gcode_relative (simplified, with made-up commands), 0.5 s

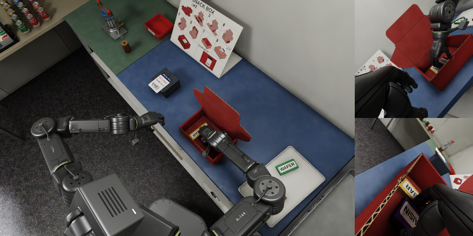R 535 -21 872, 13 -6 -99, 40 92 0, 41, tips 12 10 104, 17 63 105, 4 63 104, -10 63 102, -23 60 92. L 440 174 1009, 16 -9 -98, -85 49 -18, 40, tips 13 -14 105, 18 -66 106, 3 -66 105, -11 -66 102, -23 -68 92. Base. Camera 165 -218 1979, 33 31 -90, 48 -87 -12

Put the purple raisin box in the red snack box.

T1 G91 G1 X0.3 Y-0.5 Z-1.2 A0.0 B0.0 C0.0 S26.6
T1 M100 (thumb) 0.3 -12.8 2.8
T1 M100 (index) 0.4 6.9 1.5
T1 M100 (middle) 0.3 2.2 0.5
T1 M100 (ring) 0.6 1.1 0.6
